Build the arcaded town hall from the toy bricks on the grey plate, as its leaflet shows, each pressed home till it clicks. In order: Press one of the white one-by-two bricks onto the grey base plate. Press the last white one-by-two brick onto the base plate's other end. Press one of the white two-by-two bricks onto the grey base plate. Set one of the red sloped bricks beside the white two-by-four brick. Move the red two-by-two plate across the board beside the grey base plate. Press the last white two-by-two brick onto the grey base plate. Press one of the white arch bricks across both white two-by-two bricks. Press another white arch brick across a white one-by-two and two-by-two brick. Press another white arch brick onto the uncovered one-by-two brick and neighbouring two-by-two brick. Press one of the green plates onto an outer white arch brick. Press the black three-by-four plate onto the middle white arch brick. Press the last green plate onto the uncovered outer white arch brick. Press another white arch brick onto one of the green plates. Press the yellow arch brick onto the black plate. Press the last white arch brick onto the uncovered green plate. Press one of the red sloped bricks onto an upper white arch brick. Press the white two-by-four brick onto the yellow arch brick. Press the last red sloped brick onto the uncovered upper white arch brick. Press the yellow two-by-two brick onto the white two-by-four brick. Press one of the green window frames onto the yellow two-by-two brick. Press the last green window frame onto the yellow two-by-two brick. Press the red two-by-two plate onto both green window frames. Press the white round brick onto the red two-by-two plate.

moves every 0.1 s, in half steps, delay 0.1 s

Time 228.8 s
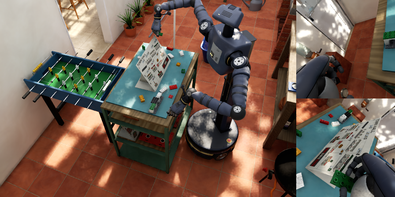C549 R497813710508598516466518408017t517524607i518566608m507545563r490542556l478542551e575755735 L518845514500600500595500531035t515488611i515419612m506457574r490460566l479461559e606790471

R494498378494542504500
R494500378492542503500
R494502378492540503500
R493504379492540503500
R494506378492542503500
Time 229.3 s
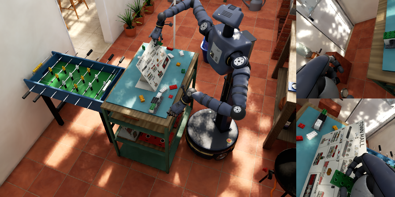C549 R496813676510599508433513426017t517524607i518566608m507545563r490542556l478542551e572755735 L518845514500600500595500531035t515488611i515419612m506457574r490460566l479461559e606790471

R494506378494542504500t498504497r500501500
R493508379494542504500
R493512379494542504500
R491514378494544504500e392616424
R491516378494544504500e392602397
